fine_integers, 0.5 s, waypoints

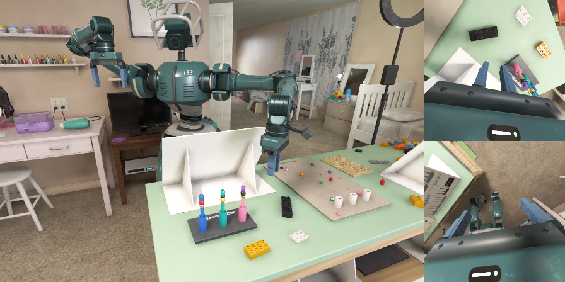R 377 -177 404, 0 0 -100, 0 -100 0, 110. L 506 463 162, 1 0 -100, 92 -39 1, 26. Base. Camera 1187 414 504, -92 -21 -35, -22 98 -1
37662,-17722,40418,-31410,-9,1,11000,50598,46308,16209,26126,17359,70,2600,0,0,0

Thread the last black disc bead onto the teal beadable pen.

37664,-17733,40389,-31412,-5,3,11000,35934,54375,10748,25038,19015,-10,2600,-7,8,-2
